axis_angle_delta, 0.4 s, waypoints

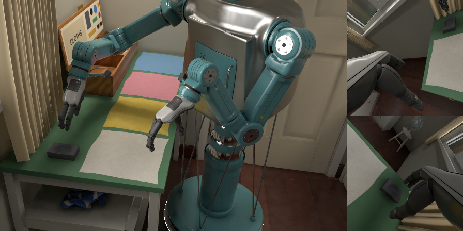R 580 -198 831, 12 -13 -98, 74 67 0, 78, tips 15 0 125, 21 93 126, 4 93 126. L 431 116 879, 0 0 -100, -100 0 0, 96, tips 15 12 123, 21 -106 124, 4 -106 125. Base. Camera 1007 787 1493, -57 -64 -52, -77 63 7

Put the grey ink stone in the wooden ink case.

right position: 4.0 3.3 -5.1; rotation: 0.06 0.03 1.00 1.3; thumb: 0.0 0.0 0.0; index: 0.0 0.0 0.0; middle: 0.0 0.0 0.0
left position: 0.0 0.0 0.0; rotation: -0.43 -0.89 0.14 0.1
base: 0.0 0.0 0.0
